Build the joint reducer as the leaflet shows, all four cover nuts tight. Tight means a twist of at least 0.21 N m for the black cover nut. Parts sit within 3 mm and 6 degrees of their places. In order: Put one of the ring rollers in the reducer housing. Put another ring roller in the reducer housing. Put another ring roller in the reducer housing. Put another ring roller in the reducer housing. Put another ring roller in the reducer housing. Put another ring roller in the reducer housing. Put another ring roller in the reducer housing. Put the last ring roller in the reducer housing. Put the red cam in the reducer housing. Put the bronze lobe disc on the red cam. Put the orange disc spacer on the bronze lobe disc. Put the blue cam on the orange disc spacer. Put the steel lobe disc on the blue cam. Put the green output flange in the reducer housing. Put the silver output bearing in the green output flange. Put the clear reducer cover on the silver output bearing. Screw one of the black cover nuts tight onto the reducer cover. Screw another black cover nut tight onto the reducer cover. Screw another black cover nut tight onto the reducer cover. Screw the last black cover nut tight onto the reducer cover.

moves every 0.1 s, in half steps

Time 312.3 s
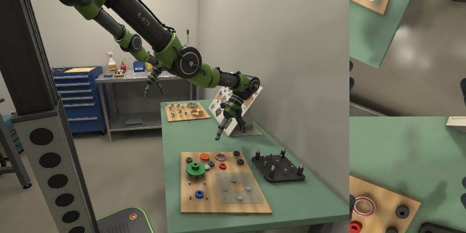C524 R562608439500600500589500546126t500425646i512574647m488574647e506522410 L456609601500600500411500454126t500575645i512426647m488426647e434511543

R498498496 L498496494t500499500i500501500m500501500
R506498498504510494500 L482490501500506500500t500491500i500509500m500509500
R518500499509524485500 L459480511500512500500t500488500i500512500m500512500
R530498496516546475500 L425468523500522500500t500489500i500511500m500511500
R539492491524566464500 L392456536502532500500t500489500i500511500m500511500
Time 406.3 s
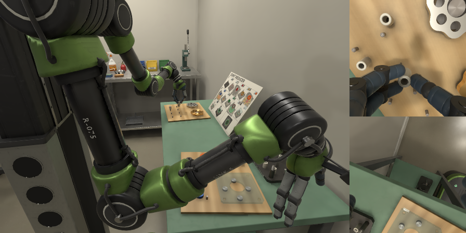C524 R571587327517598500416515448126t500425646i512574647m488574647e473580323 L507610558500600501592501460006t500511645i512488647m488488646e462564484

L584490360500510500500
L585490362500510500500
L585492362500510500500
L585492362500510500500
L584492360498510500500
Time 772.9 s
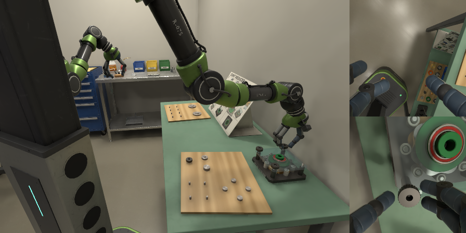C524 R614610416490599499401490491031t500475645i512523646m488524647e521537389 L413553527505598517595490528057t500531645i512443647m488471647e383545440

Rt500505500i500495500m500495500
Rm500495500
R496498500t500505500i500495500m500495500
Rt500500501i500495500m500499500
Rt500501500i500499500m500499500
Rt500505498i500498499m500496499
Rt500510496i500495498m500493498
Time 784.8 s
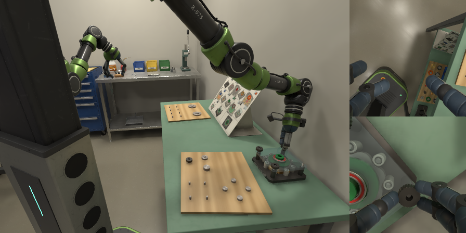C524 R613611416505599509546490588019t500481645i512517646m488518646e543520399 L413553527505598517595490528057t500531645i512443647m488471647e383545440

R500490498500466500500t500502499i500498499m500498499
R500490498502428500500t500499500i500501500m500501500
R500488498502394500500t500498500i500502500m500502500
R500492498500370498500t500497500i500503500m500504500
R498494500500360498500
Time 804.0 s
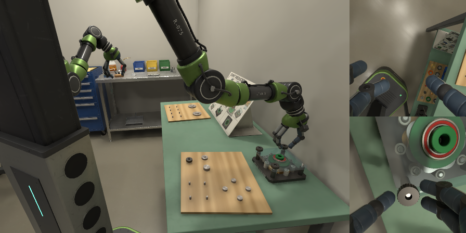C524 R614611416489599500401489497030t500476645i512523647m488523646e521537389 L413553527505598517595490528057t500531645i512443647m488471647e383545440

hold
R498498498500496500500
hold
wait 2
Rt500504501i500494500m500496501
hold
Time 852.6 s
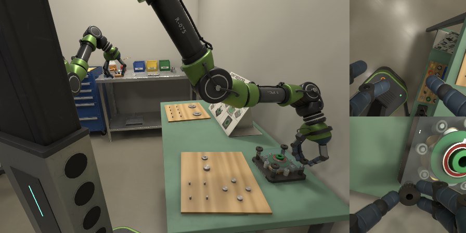C524 R617609388500600502454498589019t500482645i512518646m488518647e526535385 L413553527505598517595490528057t500531645i512443647m488471647e383545440

R498508498
R498504500
Rt500508498i500492497
R498498498
hold
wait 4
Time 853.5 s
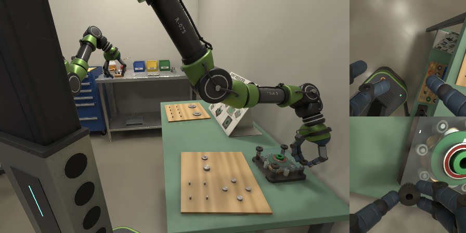C524 R617610388500600502454498589019t500481645i512518646m488518647e526535385 L413553527505598517595490528057t500531645i512443647m488471647e383545440

R500500498500524500500t500510497i500491497m500490497
R500500498502552500500
R498502498506590502500t500510496
R498500498510616501500
R498500498512628501500
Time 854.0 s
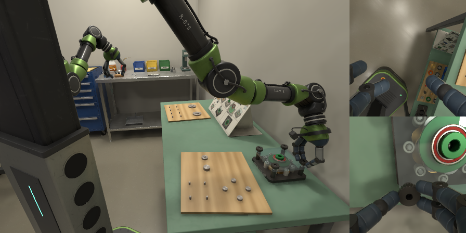C524 R617610388501600505495495600019t500482645i512518646m488517647e533531387 L413553527505598517595490528057t500531645i512443647m488471647e383545440

R498500498512620499500
R498500498508586499500
hold
hold
hold
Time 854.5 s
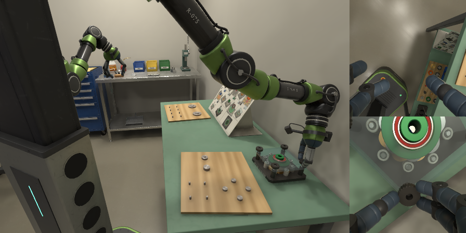C524 R616610388505599508548490587019t500482644i512518646m488517647e541525386 L413553527505598517595490528057t500531645i512443647m488471647e383545440

hold
hold
R500496500500488500500t500505499i500495499m500495499
R500494500500470500500t500499500i500499500m500499500
R502492500502436500500t500498500i500501500m500501500
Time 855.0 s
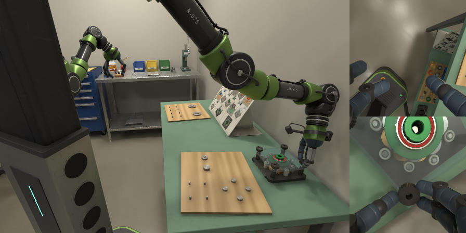C524 R616610388504600509540490591021t500480645i512519647m488518647e540525386 L413553527505598517595490528057t500531645i512443647m488471647e383545440

R502492500502404498500t500498500i500503500m500503500
R500492498500382498500t500497500i500503500m500504500
R498494498498372498500
R498496498498370498500t500499500m500504500
R500498500498370498500t500499500i500501499
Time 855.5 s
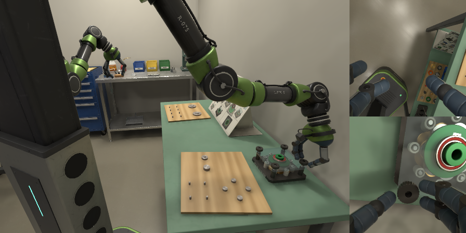C524 R617609388496599510457489590028t500477645i512522647m488522647e529533385 L413553527505598517595490528057t500531645i512443647m488471647e383545440

R500500500500370498500i500501500
R500502500500372498500
R500504498500378498500t500499500i500501500
R500504498500392498500
R500502498500426498500
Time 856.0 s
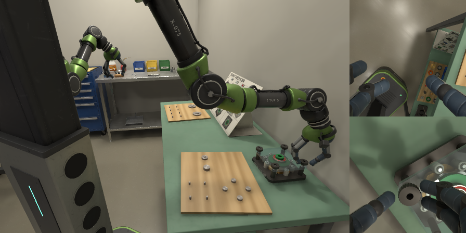C524 R617610389490599503404489525030t500476645i512523646m488524647e521538381 L413553527505598517595490528057t500531645i512443647m488471647e383545440

hold
R498500498
hold
hold
hold
Rt500504500i500496500m500494499
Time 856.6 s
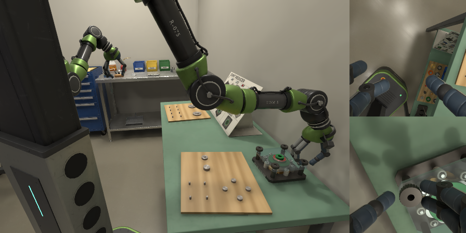C524 R617610389490599502402490514030t500476645i512523646m488524647e521538381 L413553527505598517595490528057t500531645i512443647m488471647e383545440

hold
Ri500496500m500494499
Rt500504500i500495500m500500499
Ri500501500m500501500
Rt500504501i500501500
Rt500501499i500497499m500497499
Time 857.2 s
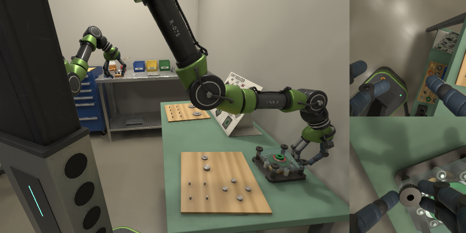C524 R617610389490599502402490515022t500481645i512521647m488521647e521538381 L413553527505598517595490528057t500531645i512443647m488471647e383545440

Rt500505498i500492498m500493498
Rt500506497i500490497m500492498
Ri500492498
R498498498500520500500
R496498498500556500500
R496498498500592500500
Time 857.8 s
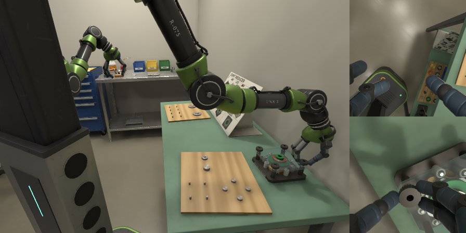C524 R617610388490599503404489525020t500482645i512518646m488519646e521538381 L413553527505598517595490528057t500531645i512443647m488471647e383545440

R496498498500620500500
R496498498500636500500t500508497i500493498m500494498
R496498498500644500500t500510497m500493498
R496498498498646500500t500511496i500492497
R494498498498646500500
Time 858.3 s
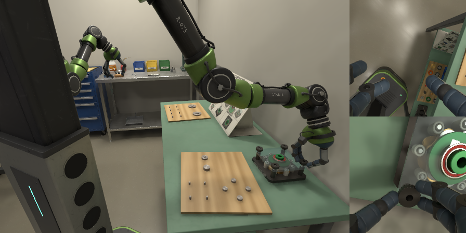C524 R617610388497599511464488593019t500482645i512518646m488518646e529534384 L413553527505598517595490528057t500531645i512443647m488471647e383545440

R494496500498640500500m500493498
R496496500498632502500
R496496500500602502500
R498496500500562502500
R498496500
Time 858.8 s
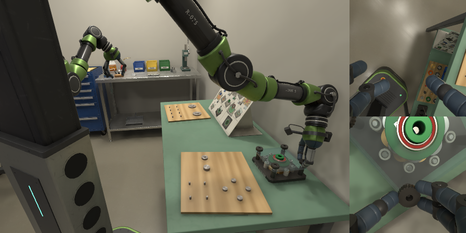C524 R616610388506599509545489589019t500482645i512518646m488518646e539526386 L413553527505598517595490528057t500531645i512443647m488471647e383545440

hold
hold
hold
R500494500502488500500t500508497i500494498m500495498
R500492500502470500500t500503499i500498499m500498499
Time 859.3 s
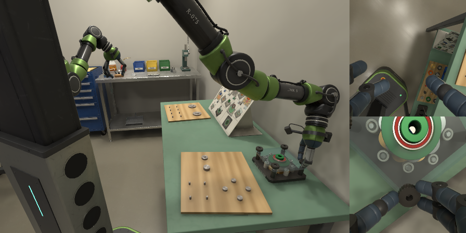C524 R616610388505599509546489588019t500481645i512518646m488518646e540526386 L413553527505598517595490528057t500531645i512443647m488471647e383545440

R500490500500436500500t500499500i500501500m500501500
R502488500500404500500t500498500i500502500m500502500
R500490500500382498500t500497500i500503500m500504500
R498494500500372498500
R498498500498370498500
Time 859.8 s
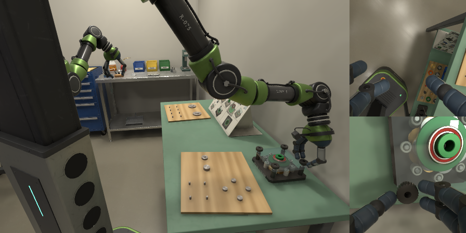C524 R617609389498599511475488596027t500477645i512521646m488522646e531532385 L413553527505598517595490528057t500531645i512443647m488471647e383545440

R500498498498370498500
R500500498498370498500i500501500
R500502498500372498500t500499500i500501500
R498504500500378498500i500502500m500501500
R500506500500392496500t500499500
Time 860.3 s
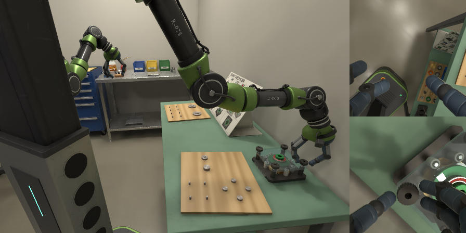C524 R617610389490599504408489538029t500476645i512523646m488523646e522537382 L413553527505598517595490528057t500531645i512443647m488471647e383545440

R500504498500426496500
Rt500499500
hold
hold
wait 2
Rt500504500i500495500m500496500
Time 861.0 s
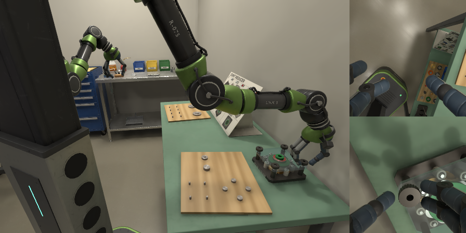C524 R617610389490600502402490515031t500475645i512524646m488523646e520538381 L413553527505598517595490528057t500531645i512443647m488471647e383545440

hold
hold
Rt500504500i500495500m500496500
Ri500495500m500496500
Rt500501500i500501500m500501500
R498498498500518500500t500503499i500497499m500498499
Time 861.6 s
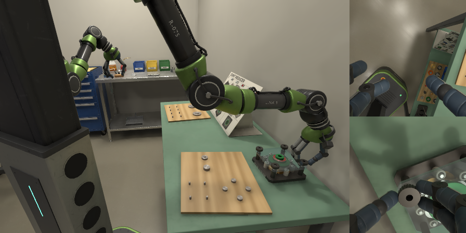C524 R617610389490600502402490515022t500480645i512519647m488519647e520538381 L413553527505598517595490528057t500531645i512443647m488471647e383545440

R498498498500554500500t500507497i500493497m500494498
R496498498500594502500t500511496i500490497m500491497
R496498498500622500500
R496498498500636500500
R496496498500642500500
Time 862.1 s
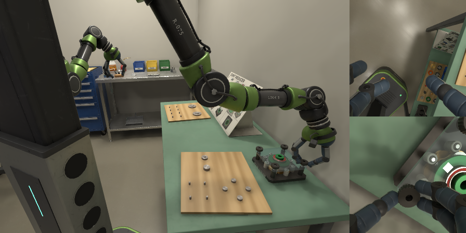C524 R617610388493599508430489570019t500481645i512517646m488517646e524536383 L413553527505598517595490528057t500531645i512443647m488471647e383545440

R494496498500644500500
R494496498498646500500
R494496498498640502500
R494496500498632502500
R496496500500604502500
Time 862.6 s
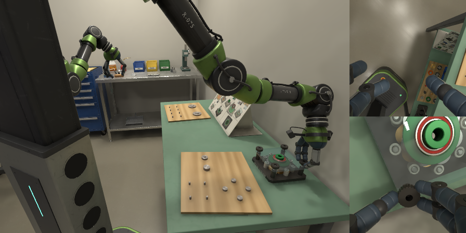C524 R616610388504599511523489597019t500481645i512517646m488517646e536529385 L413553527505598517595490528057t500531645i512443647m488471647e383545440

R496496500500562502500
R496496500500528502500
hold
hold
hold
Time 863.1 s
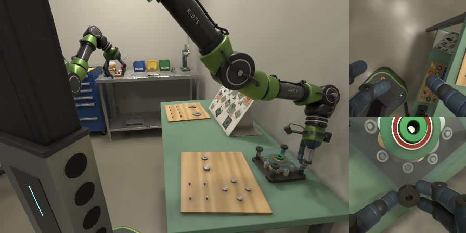C524 R616610388506599509549489587019t500481645i512517646m488518646e540525386 L413553527505598517595490528057t500531645i512443647m488471647e383545440

hold
hold
R498496500
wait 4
R498492500500488500500t500507498i500494498m500496499
R498490500500470500500t500502500i500498500m500499500
R500488500500436498500t500499500i500501500m500501500
R500488500500404498500t500498500i500502500m500502500
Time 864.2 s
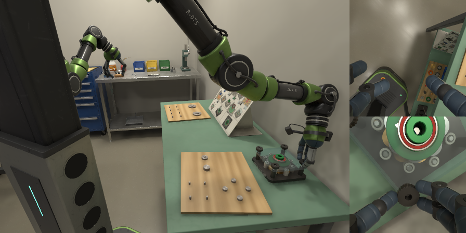C524 R616610388504599510535489593021t500479645i512518647m488518646e538527386 L413553527505598517595490528057t500531645i512443647m488471647e383545440

R498490500500382498500t500497500i500504500m500504500
R498494500500372500500t500499499i500503500
R500498498498370500500
R500500498498370498500t500500499
R500500498498370498500
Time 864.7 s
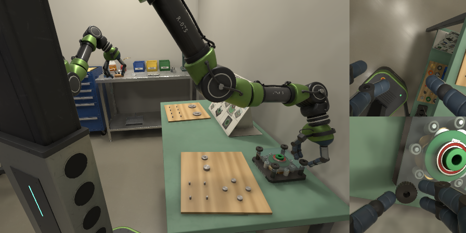C524 R617609389494599510449489585027t500477645i512521647m488522646e527535384 L413553527505598517595490528057t500531645i512443647m488471647e383545440

R498502500500372498500
R500504500500378498500i500502500
R500504498500392496500t500499501m500501500
R500502498500426496500
hold
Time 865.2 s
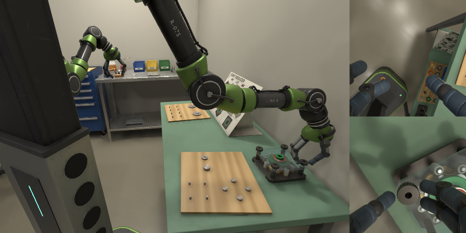C524 R617610389490599502403490520030t500476645i512523647m488522646e521538381 L413553527505598517595490528057t500531645i512443647m488471647e383545440

R498500498m500501501
hold
Rm500501500
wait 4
R498498498
hold
hold
R498498498t500505500i500494500m500496500
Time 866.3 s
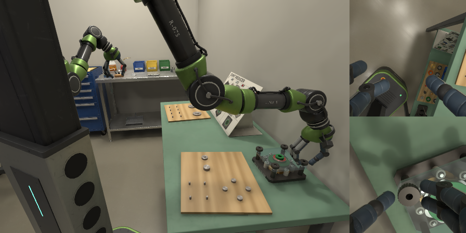C524 R617610389490600502402490515031t500476645i512523647m488524646e520538381 L413553527505598517595490528057t500531645i512443647m488471647e383545440

hold
Rt500505500i500494500m500496500
Rt500505500i500497499m500496500
Rt500499500i500499499m500496500
Rt500499500m500495500
R496498498500520500500t500504499i500496499m500499500
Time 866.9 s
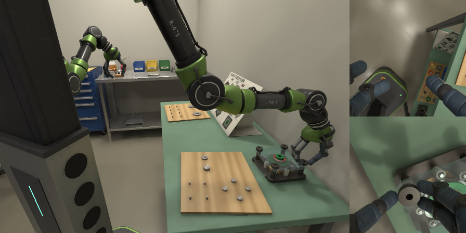C524 R617610389490600502402490515022t500479646i512519647m488518647e520538381 L413553527505598517595490528057t500531645i512443647m488471647e383545440

R496498496500556500500t500510497i500492498m500496498
R496498496502594500500t500511497m500496498
R496498496502620500500m500495498
R496498496500636500500t500511496m500494498
R494498496500642500500t500512496i500492498m500493498
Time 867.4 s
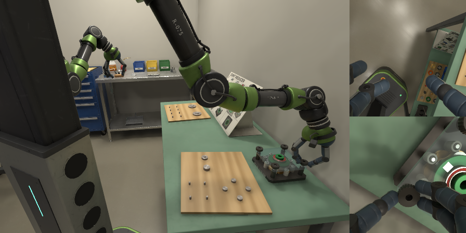C524 R617610388493599509430489570019t500481645i512517646m488518646e524536383 L413553527505598517595490528057t500531645i512443647m488471647e383545440

R494498498498644500500t500513495i500491497m500492497
R494498498498646502500
R494498500498640502500
R494498500500632502500t500512496
R494496500500602502500
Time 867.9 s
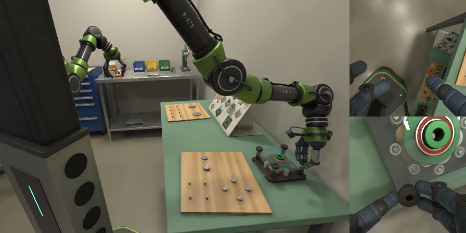C524 R616610388504599511523489597019t500482645i512517646m488518646e536529385 L413553527505598517595490528057t500531645i512443647m488471647e383545440

R496496500500562502500
R498496500500528502500
hold
Rt500508497i500494498m500495498
Rt500509497m500494498
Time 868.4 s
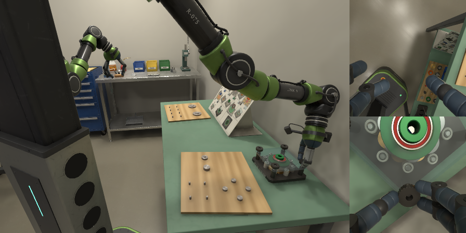C524 R616610388506599509549489587019t500481645i512518647m488518646e540526386 L413553527505598517595490528057t500531645i512443647m488471647e383545440

R498496500500498500500t500507498i500495499m500495499
R498496500500488500500t500503499i500498499m500498499
R498492500500470500500t500499500i500501500m500501500
R500492500502436500500t500498500i500502500m500502500
R500490498500404500500t500497500i500503500m500504500
